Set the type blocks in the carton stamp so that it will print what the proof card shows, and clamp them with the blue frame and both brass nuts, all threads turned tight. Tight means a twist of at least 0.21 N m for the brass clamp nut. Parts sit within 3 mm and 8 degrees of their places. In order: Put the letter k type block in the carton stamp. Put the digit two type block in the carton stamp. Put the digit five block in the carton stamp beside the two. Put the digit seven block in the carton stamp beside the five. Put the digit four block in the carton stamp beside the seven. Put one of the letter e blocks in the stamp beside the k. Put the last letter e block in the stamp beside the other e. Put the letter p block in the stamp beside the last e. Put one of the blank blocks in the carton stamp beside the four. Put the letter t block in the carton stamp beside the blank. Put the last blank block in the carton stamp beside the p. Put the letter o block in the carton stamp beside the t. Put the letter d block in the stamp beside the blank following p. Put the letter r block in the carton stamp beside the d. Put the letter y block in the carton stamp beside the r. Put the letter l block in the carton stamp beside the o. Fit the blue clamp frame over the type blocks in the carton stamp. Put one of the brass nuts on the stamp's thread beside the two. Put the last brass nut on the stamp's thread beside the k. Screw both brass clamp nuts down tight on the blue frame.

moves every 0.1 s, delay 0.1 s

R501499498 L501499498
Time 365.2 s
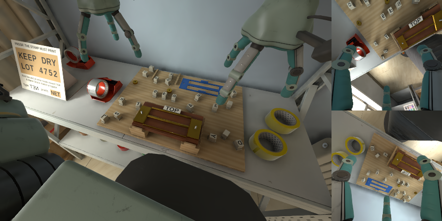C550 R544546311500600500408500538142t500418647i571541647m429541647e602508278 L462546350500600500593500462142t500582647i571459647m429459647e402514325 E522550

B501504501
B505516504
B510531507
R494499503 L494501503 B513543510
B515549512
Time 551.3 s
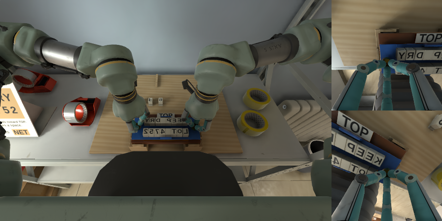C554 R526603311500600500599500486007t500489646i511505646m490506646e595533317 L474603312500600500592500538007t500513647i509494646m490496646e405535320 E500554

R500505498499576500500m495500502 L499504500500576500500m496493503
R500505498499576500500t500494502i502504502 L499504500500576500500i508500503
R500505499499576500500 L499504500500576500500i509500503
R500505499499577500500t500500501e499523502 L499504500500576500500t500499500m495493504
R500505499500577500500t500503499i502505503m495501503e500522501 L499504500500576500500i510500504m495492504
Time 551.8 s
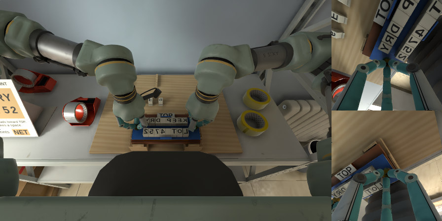C554 R526603311500600500535500406011t500484648i511505646m489505646e596541318 L474603312500600500578500437007t500513647i509494646m490495646e406528318 E500554

R500505499500577500500t500504499 L499504500500577500500
R500505498500576500500i502506503m496502503 L499505499500577500500
R500505499499576500500t500502499 L499505499499576500500i508498503m494493503e506486498
R500506499499576500500 L499505500499576500500i508498503e507486499
R500506499499576500500i502507502 L500505499499576501500e507488501
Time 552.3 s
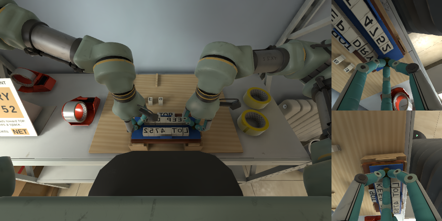C554 R526602311499600500434500425008t500487647i511505647m489505647e596548319 L474602312500600500482500402008t500513647i511495646m491493646e407521317 E500554

R500506498500576500500i502507502m495503502 L500505499500576500500t500499499e507491500
R500505498500573499500 L499504499500572500500i508497504m493494504
R500501498499553499500 L499500499500553500500
R499496499499530500500i503506503 L499495499
R499495499i504505503 L500495499
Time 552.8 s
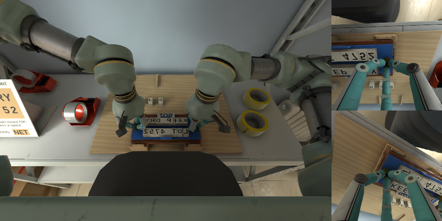C554 R527603311500600500400500510009t500488647i510508647m489506647e594557319 L474602312500600500410501457010t500512646i512494647m489492647e409516316 E500554

Rm497502502 Li505498502m498500501
Ri501499500m502500499 Li498500499m504505498
Ri499496498m504499498 Li494501497m505506497
Ri498495498m504498498 Li493502497
Ri498496498 Lt500500501i495501498
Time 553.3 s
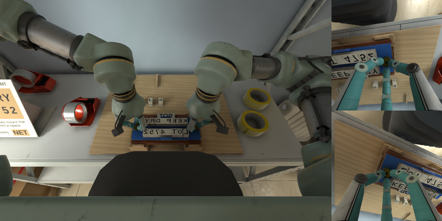C554 R526602310499600500401499516012t500488647i512509648m487508647e594558318 L474601311500600500407500462012t500512646i514493648m488493648e409514315 E500554

R500499500500487500500 L500499499500488500500
R500499500500464500500 L500499499500465500500
R500499499500443500500 L500499499500443500500
R500499499501431500500 L500499499500430500500
R500499498501427500500 L499499499500426500500
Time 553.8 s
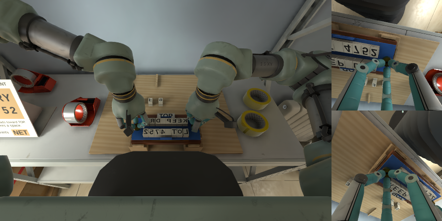C554 R526602311499600500403499474009t500488647i511506647m489506647e595555318 L474601311500600500430500429009t500512647i511493647m489494647e409516315 E500554

R500499498500426500500 L500499499500425500500
R500499499500425500500 L500499499500425500500
R500499499500425500500 L500500499500426500500
R500499499500425500500 L500499499500426500500e496511502
R500499499500425500500 L500499498500425500500
